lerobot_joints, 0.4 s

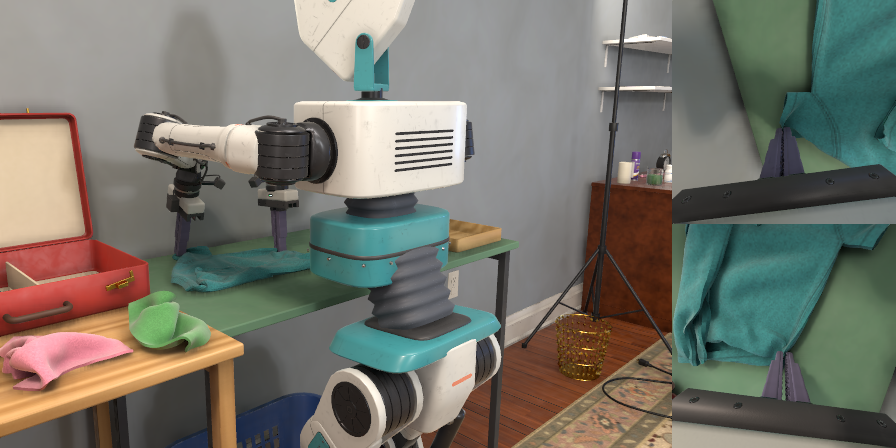R joints 81 22 -86 70 -95 90 -42, 541 -127 16, -6 1 -100, 100 0 -6, 6. L joints 94 16 -110 63 -91 63 -46, 653 122 33, 30 0 -95, -95 9 -30, 2. Torso joints 311. Base. Camera -747 855 421, 72 -67 -20, -68 -73 0
{"right_j1.pos": 80.7, "right_j2.pos": 21.9, "right_j3.pos": -85.9, "right_j4.pos": 69.9, "right_j5.pos": -95.5, "right_j6.pos": 89.8, "right_j7.pos": -42.3, "right_grip.pos": 4, "left_j1.pos": 94.2, "left_j2.pos": 16.3, "left_j3.pos": -110.0, "left_j4.pos": 62.6, "left_j5.pos": -91.0, "left_j6.pos": 63.1, "left_j7.pos": -46.2, "left_grip.pos": 2, "t1.pos": 310.6, "forward.pos": 0.0, "left.pos": 0.0, "turn_left.pos": 0.0}

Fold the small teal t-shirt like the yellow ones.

{"right_j1.pos": 81.6, "right_j2.pos": 23.6, "right_j3.pos": -86.0, "right_j4.pos": 74.4, "right_j5.pos": -96.7, "right_j6.pos": 89.6, "right_j7.pos": -39.1, "right_grip.pos": 5, "left_j1.pos": 97.6, "left_j2.pos": 18.7, "left_j3.pos": -109.6, "left_j4.pos": 68.1, "left_j5.pos": -91.3, "left_j6.pos": 65.0, "left_j7.pos": -43.0, "left_grip.pos": 0, "t1.pos": 310.5, "forward.pos": -0.2, "left.pos": 0.0, "turn_left.pos": 0.0}
